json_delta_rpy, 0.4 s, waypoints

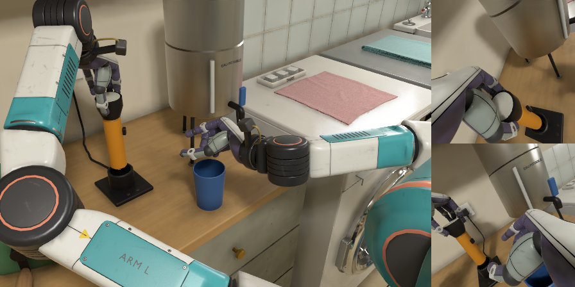R 485 369 169, 6 93 -36, 99 -2 11, 26, tips 15 17 122, 15 78 123, 7 37 87, -8 31 78, -18 32 70. L 545 541 226, -1 0 -100, -100 1 1, 49, tips 15 -14 122, 21 -78 123, 4 -78 123, -12 -71 120, -27 -72 108. Camera -166 275 581, 84 5 -53, 6 -100 0

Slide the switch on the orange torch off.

{"right": {"position": {"x": -0.1, "y": 0.0, "z": 0.0}, "thumb": {"thumb_x": 0.0, "thumb_y": 0.1, "thumb_z": 0.0}, "index": {"index_x": -0.2, "index_y": -0.2, "index_z": 0.0}, "middle": {"middle_x": 0.2, "middle_y": -0.4, "middle_z": -0.3}, "ring": {"ring_x": -0.1, "ring_y": 0.1, "ring_z": -0.6}, "little": {"little_x": 0.6, "little_y": 0.2, "little_z": 0.2}}, "left": {"position": {"x": -0.9, "y": -0.2, "z": -34.3}, "grip": 0.37, "thumb": {"thumb_x": 1.4, "thumb_y": -21.1, "thumb_z": -5.1}, "index": {"index_x": -0.7, "index_y": 16.2, "index_z": -2.1}, "middle": {"middle_x": 0.4, "middle_y": 8.1, "middle_z": -1.8}, "little": {"little_x": 0.1, "little_y": -0.1, "little_z": 0.0}}}
